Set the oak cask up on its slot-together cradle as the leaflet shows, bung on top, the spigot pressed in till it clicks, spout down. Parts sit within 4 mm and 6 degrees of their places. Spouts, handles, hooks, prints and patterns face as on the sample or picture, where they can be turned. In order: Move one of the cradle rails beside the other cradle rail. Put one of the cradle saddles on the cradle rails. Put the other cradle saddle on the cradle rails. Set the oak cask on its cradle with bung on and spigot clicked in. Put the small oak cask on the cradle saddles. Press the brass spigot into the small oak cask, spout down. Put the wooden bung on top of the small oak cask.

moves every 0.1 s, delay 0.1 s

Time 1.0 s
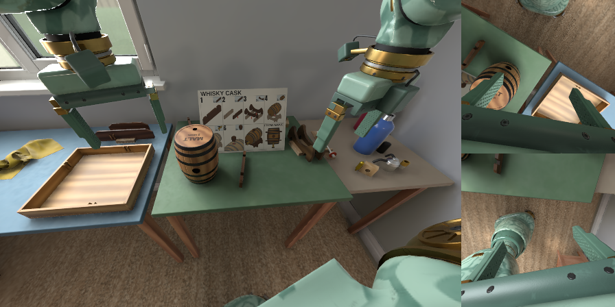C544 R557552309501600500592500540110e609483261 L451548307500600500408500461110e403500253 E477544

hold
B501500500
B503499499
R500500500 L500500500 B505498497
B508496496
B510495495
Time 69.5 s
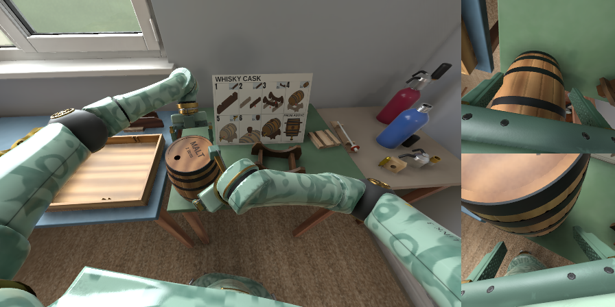C550 R486605299464585539574500567110e575580282 L468603338509585448598500518110e420554308 E508550

L500500500
R500500500
R500501501 L500501499
R499503503500499500500 L499503497500498500500
R498506505500497500500 L498506494500496500500
R497509508500494500500 L497510490500495500500
R496510509500494500500 L497511488500495500500
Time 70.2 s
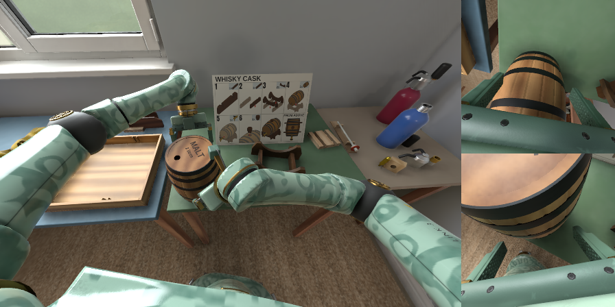C550 R486606301464585538572500569110e575580281 L468605337511585448598500520110e419556307 E508550

R495508509500496500500 L499510488500495500500
R493504508500498500500 L501505489
R493501507 L502502489
R494499506 L502500491500499500500
R495499507 L504500490
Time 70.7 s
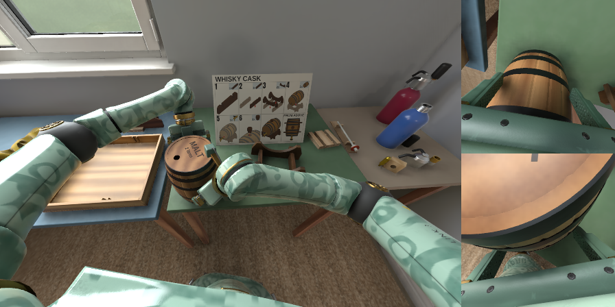C550 R483610305461585535567500574110e574581281 L467609332514585450596500527110e413559304 E508550

R495497508 L506499489
R496493508 L507495490
R496487508 L508489490
R497480508503502502500 L508483490
R497479508 L508481491
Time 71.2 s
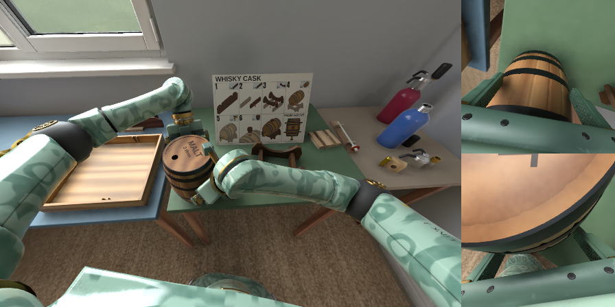C550 R482608304462586533567501575110e573580282 L466607331513587452596501527110e411558303 E508550

R497483509 L508485491
R497488509 L508491491
hold
hold
hold
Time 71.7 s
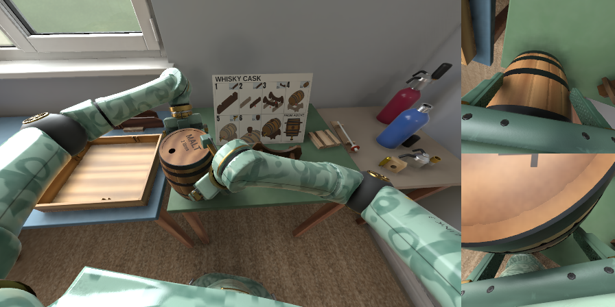C550 R482602304462586533567501575110e572576284 L466601331513587452596501527110e410554304 E508550

R499496510504501501500 L510497491498499497500
R501495511506500500500 L512495492500498496500
R506493513509498498500 L516492493503497493500
R510491515512497496500 L519490494506496491500
R513489517514496494500 L522488495508495490500
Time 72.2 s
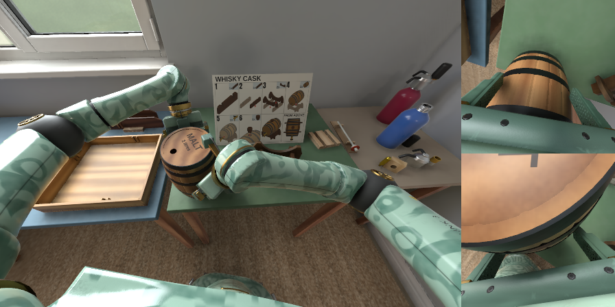C550 R485602306464586537564493577110e574575284 L468599332517589458595495530110e409555303 E508550

R515487518516495494500 L523486496509494489500
R516486518516494493500 L524486496510494488500
R516486518516494493500 L524486495510494488500
R515486517516494493500 L524486495510494488500
R515485517516493493500 L524486495511494488500
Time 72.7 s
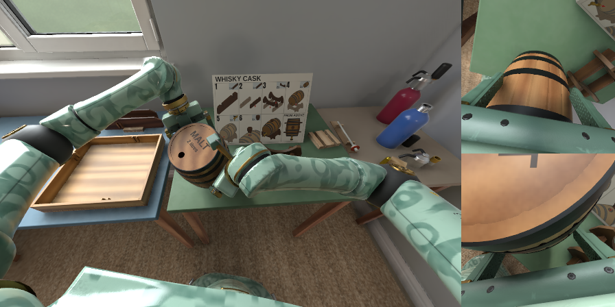C550 R495598312471580553552466579110e581571285 L475592335535592482589474536110e403558299 E508550

R515484517516493493500 L525486495511494488500
R514484516516493494500 L525487495510494488500
R513484516516493494500 L525487495510495488500
R513483515516493494500 L525487495511495488500
R513483514516493493500 L525487495511495487500
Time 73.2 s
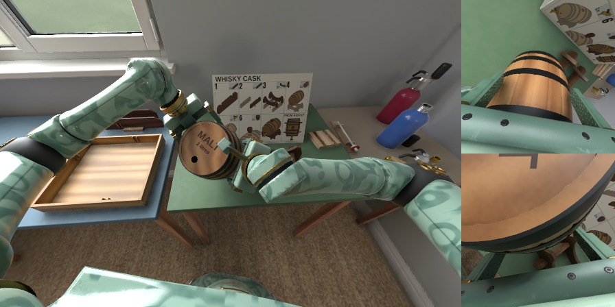C550 R506592318475569568534441573110e590567283 L482586337549587509579451537110e398562295 E508550

R512482514516493493500 L525488495511494487500
R512483514515492494500 L525488495511494488500
R513483514515492494500 L527489495511495488500
R517484514515493494500 L532491496511495487500e513525496
R521486514515492494500 L536493497512495487500
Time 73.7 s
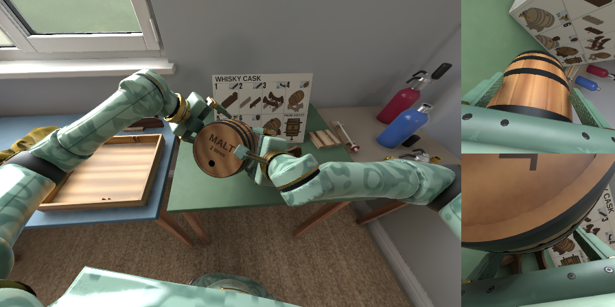C550 R517587324476555580515420559110e600563279 L490580339559573535566431531110e397568292 E508550

R526488515515492494500 L541496499512496487500
R529490516515492494500 L545497500512496487500
R530491515515492494500e531487472 L547498500512496487500
R530491515515492494500e528487471 L547498500512496487500
R530490514515492494500e525488470 L547498500512496487500
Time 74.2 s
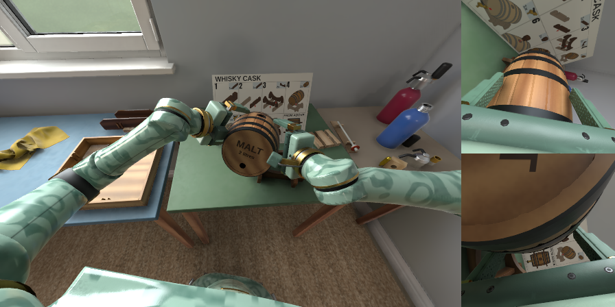C550 R535584332474538589494408538110e618556266 L507579342564551558550416519110e408582290 E508550

R530490514514491495500 L547498500512497487500
R529491514514491495500 L547499500513497488500
R528492513514492495500 L546500500512497488500
R522496510512492496500 L541504499510498489500
R515502508510493497500 L534508497508499491500
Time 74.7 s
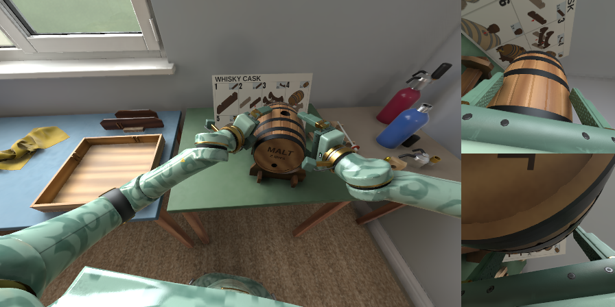C550 R555582339468521592476404514110e629551250 L525580346562525574535406502110e427596284 E508550

R505510505507495499500 L525514496505500493500
R498516502 L518519495503502495500
R493518500501497502500 L513520495
R490516500501497503500 L510517494
R489511499 L509512495
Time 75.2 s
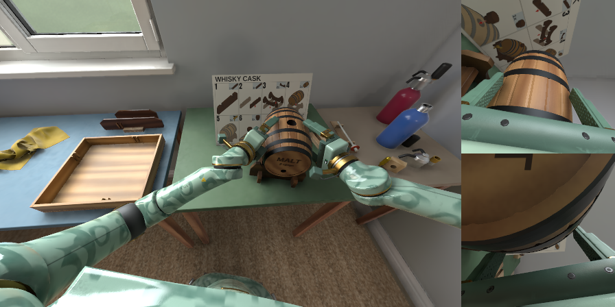C550 R561590341465516592470405505110e631556244 L531589346561516578530405496110e435603276 E508550

R489506499e496505507 L509507495
Re497502506
R489497500
hold
hold
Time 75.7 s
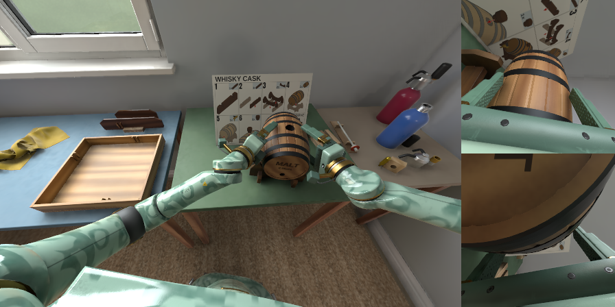C550 R561594341465516592470405505110e630558245 L531593346561516578530405496110e434604274 E508550

R489496500 L509497496
R489497500 L509498496
R489500499500498503500 L509501496499503497500
R489502499500498504500 L510502496
R489503499500498504500 L510504496
R489503500 L510504496499503497500
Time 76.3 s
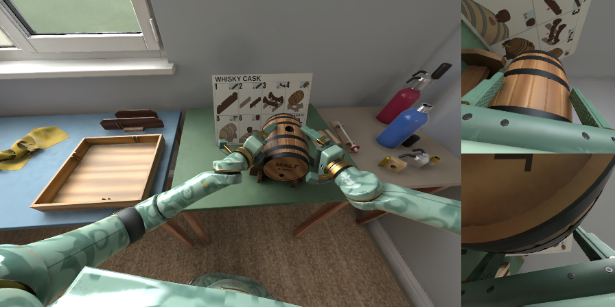C550 R561596341465516592471405506110e630559245 L531595346561517577530405497110e434604274 E508550

R489503500 L509504495
R489502500 L509503495
R489501499 L510502495
L510501496
R489501500
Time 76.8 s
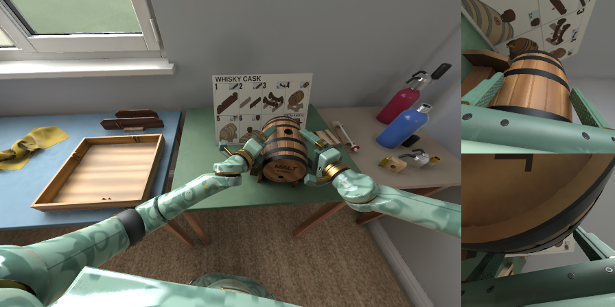C550 R562599341466516592471404506110e629561245 L532597347561517578531405496110e435605273 E508550

hold
hold
R494500500500499502500 L506501497499502499500
R499500499500500500500 L502500499500501499500
R502499499 L499499500500500500500
R506498499 L495498501
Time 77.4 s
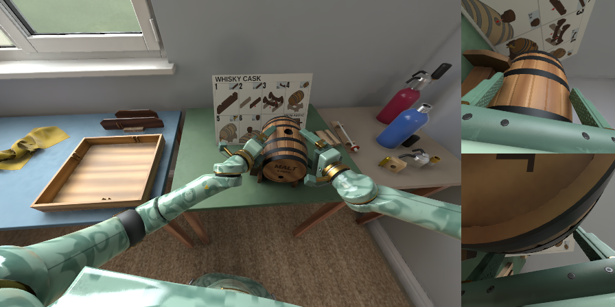C550 R562599341466516593471405506110e629561245 L531597346561516578530405496110e435605273 E508550

R514495498 L486495502
R521492496500500500500 L478493503
R524491495 L474492503
R524492495 L476492503
R516495497 L485495503
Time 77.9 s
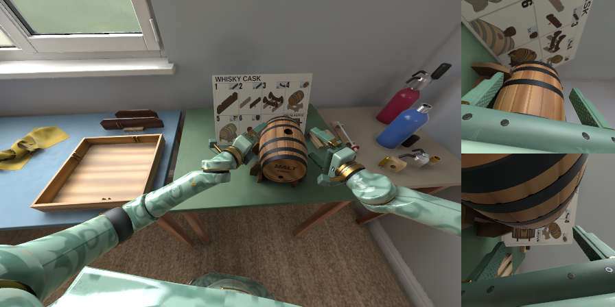C550 R571596340466516593471405506110e632558240 L522595348561517578531405497110e427604274 E508550

L494498501
hold
hold
R502500499499502501460 L500499499
R505500497498505503460 L499498498
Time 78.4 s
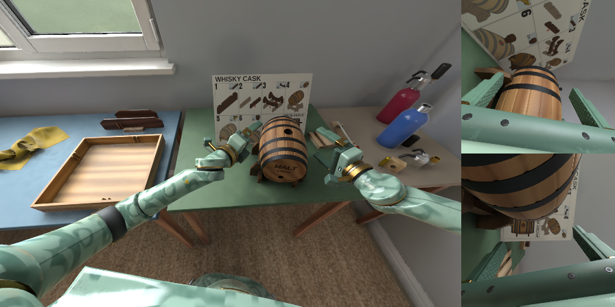C550 R574595339466516593471404506110e633556237 L519594348561517578531405497110e423602274 E508550

R509500494497509506460 L499497497
R512500492496512509472 L499497497
R514501491495514510500
R516501491494515511500e502496496
R516501491494516511500e502496497
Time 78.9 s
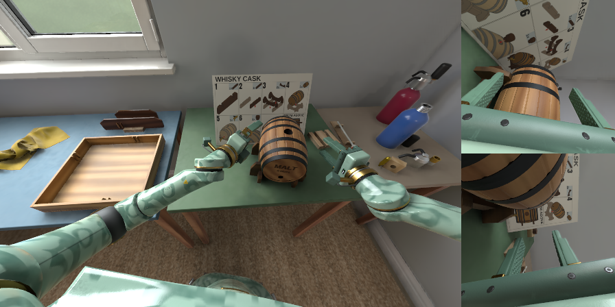C550 R579596336482520596487402517046e634556234 L519593347561517578531405497110e423602274 E508550

R516501490494516511500
R515502489494515511500
R515502489494515510500
R516502490494515510500
R516502490494515511500
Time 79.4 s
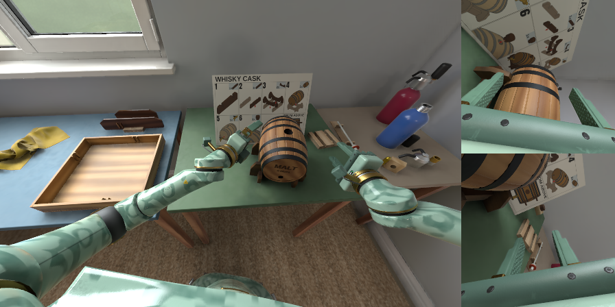C550 R588597331504529596512405529046e635554232 L519593347561517578531405497110e423602274 E508550

R515502489494516511500
R515502489494516510500
R514502489494515511500
R515502489494515511500
R515502488494516511500
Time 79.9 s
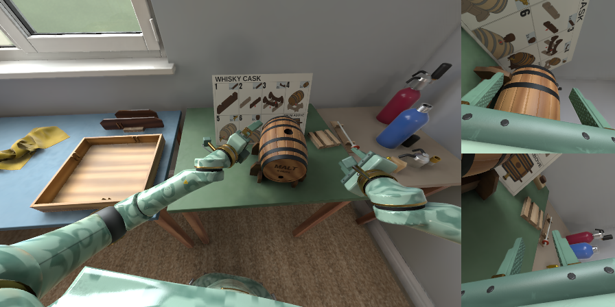C550 R596598325522542588539414532046e635554231 L519593347561517578531405497110e423602274 E508550

R515502488494516510500
R514502488494516510500
R514502488494515511500
R514502488494515511500
R514502487494515511500
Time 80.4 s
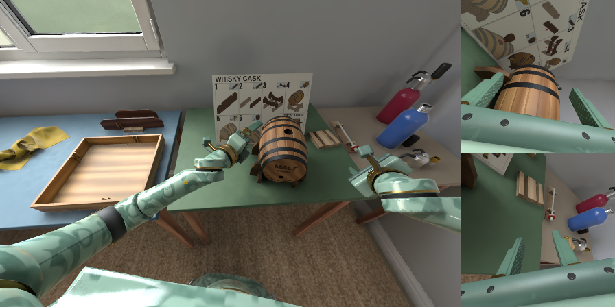C550 R604599319536557574563427526046e635552230 L519593347561517578531405497110e423602274 E508550

R513502487494516510500
R513502487494516510500
R513502488494515511500
R513502488494515511500
R513502487494516511500
